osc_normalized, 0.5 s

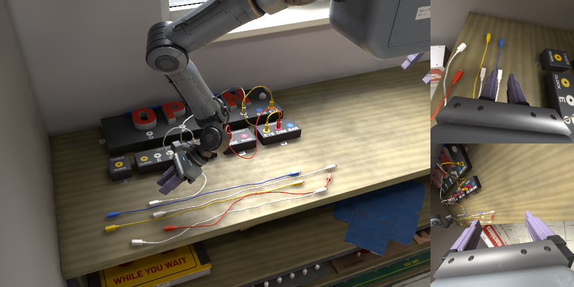R 209 -320 240, 13 51 -85, -18 -83 -53, 94. L 207 523 29, 4 76 -65, 100 -5 0, 25. Base. Camera -694 687 897, 74 -27 -62, -34 -94 0

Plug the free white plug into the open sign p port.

[0.000, 0.000, 0.000, 0.000, 0.000, 0.000, -1.00, -0.018, 0.024, -0.038, 0.025, 0.006, 0.004, 0.48, 0.000, 0.000, 0.000]
